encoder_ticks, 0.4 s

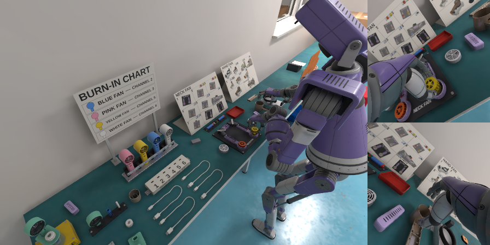R joints 39 74 -72 128 -24 -56 94, 397 -264 109, 38 -7 -92, 92 6 38, 66, tips 15 6 124, 24 88 125, 6 88 125, -10 40 66. L joints 20 17 -56 123 -18 -89 53, 313 -5 65, 0 0 -100, -100 5 0, 35, tips 15 -21 124, 23 -70 125, 6 -71 125, -10 -44 55. Torso joints 498. Base. Camera -23 918 899, 56 -51 -65, -70 -71 -5
2491,2888,1229,3507,1774,1413,3120,66,15,6,124,24,88,125,6,88,125,-10,40,66,2274,2237,1409,3450,1842,1034,2651,35,15,-21,124,23,-70,125,6,-71,125,-10,-44,55,498,0,0,2048

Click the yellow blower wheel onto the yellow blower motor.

2491,2888,1229,3507,1774,1413,3120,66,15,7,124,23,88,125,7,88,125,-10,40,66,2261,2242,1406,3403,1831,1087,2671,20,16,-36,121,23,-64,124,6,-63,123,-10,-44,55,498,0,0,2048
